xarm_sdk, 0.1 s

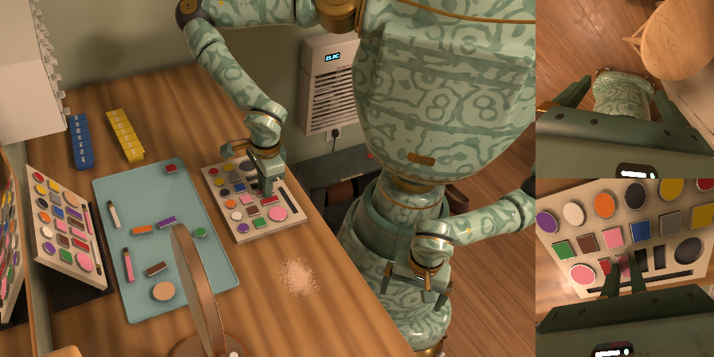R 278 -323 825, 0 0 -100, -71 -71 0, 17. L 346 59 686, 0 0 -100, 0 -100 0, 110. Base. Camera 1029 -32 1651, -67 -25 -70, -36 93 1
right.set_servo_cartesian([277.6, -322.7, 825.1, 179.8, 0.1, -44.9])
right.set_gripper_position(135)
left.set_servo_cartesian([345.7, 59.5, 686.5, -179.9, 0.1, 0.0])
left.set_gripper_position(850)
base.move(0.0, 0.0, 0.0)

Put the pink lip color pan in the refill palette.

right.set_servo_cartesian([277.8, -322.8, 824.7, 179.8, 0.1, -44.9])
right.set_gripper_position(251)
left.set_servo_cartesian([345.8, 59.3, 686.5, -179.9, 0.1, 0.0])
